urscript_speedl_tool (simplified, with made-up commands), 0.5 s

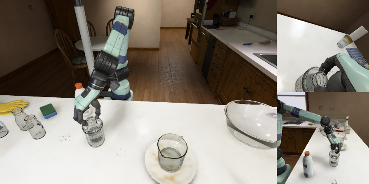R -204 415 437, 0 100 2, -79 1 -62, 34, tips 16 21 124, 24 70 125, 6 71 125, -10 43 56, -22 42 51. Camera 554, -1 55 84, 100 3 0

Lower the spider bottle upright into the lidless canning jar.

speedl(in_tool([0.001, 0.001, 0.019, 0.00, 0.00, 0.00]), a=5)
rq_move(205)
set_thumb([0.000, 0.000, 0.000])
set_index([0.000, 0.000, 0.000])
set_middle([0.000, 0.000, 0.000])
set_ring([0.000, 0.000, 0.000])
set_little([0.000, 0.000, 0.000])
